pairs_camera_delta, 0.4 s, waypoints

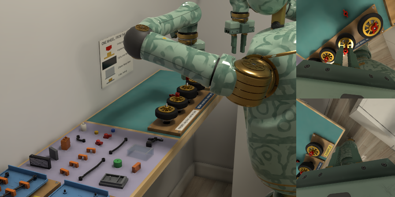R 367 -198 1688, 2 93 36, 94 -14 32, 29. L 135 -80 1439, 2 93 36, 97 -11 24, 14. Camera 558, -1 -93 -36

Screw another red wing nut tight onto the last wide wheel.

R: position x=+0 y=+0 z=+0 | L: position x=+1 y=+14 z=+6 grip=-5
